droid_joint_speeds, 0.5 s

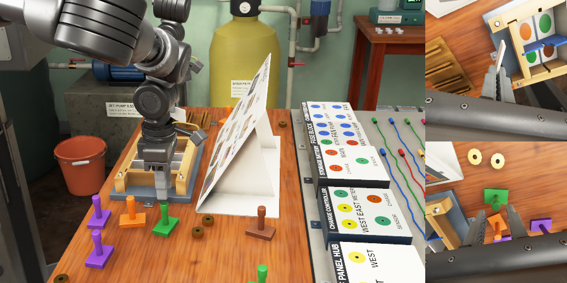R joints 90 42 -120 120 -64 -15 -9, 410 -290 107, 0 0 -100, -12 -99 0, 34. L joints 91 12 -115 116 -67 -10 -30, 406 103 127, 0 0 -100, -67 -75 0, 3. Torso joints 827. Base. Camera 507 -1091 624, 1 89 -45, 100 -2 -2

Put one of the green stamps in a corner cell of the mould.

[0.00, 0.00, 0.00, 0.00, 0.00, 0.00, 0.00, 0.69, -0.13, -0.40, 0.15, -0.38, -0.12, 0.07, 1.03, 1.00, 0.000, 0.000, 0.000, 0.000]
